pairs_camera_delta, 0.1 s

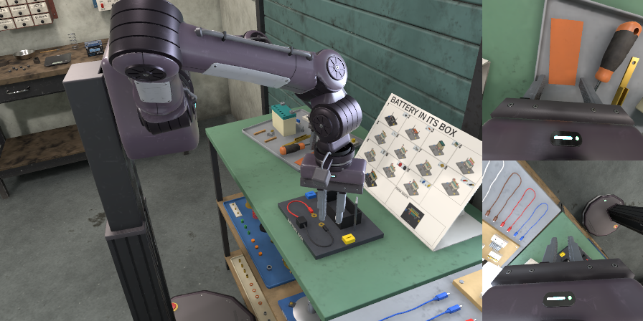R 174 104 796, 8 85 53, -94 -11 32, 21. L 294 -39 1527, -8 91 41, -63 -36 69, 68. Base. Camera 814, -8 -85 -52

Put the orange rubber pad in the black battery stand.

R: position x=+0 y=+0 z=+0 | L: position x=+1 y=+3 z=+1 rotation rx=+0.0 ry=+0.0 rz=-0.1 | base forward=+0 left=+0 turn_left=+0.0
